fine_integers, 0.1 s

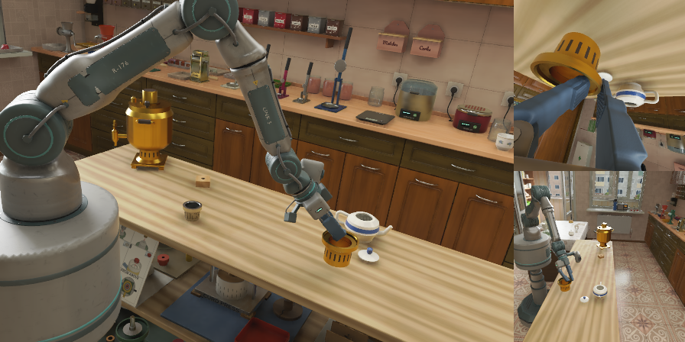R 445 -550 108, 39 -54 -74, 81 58 0, 16. Base. Camera -547 -708 660, 86 34 -39, 40 -91 9
44547,-54970,10772,11232,21870,-4329,1583,0,0,0

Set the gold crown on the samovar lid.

46051,-49687,13311,10172,22416,-4024,23,1,-2,-1
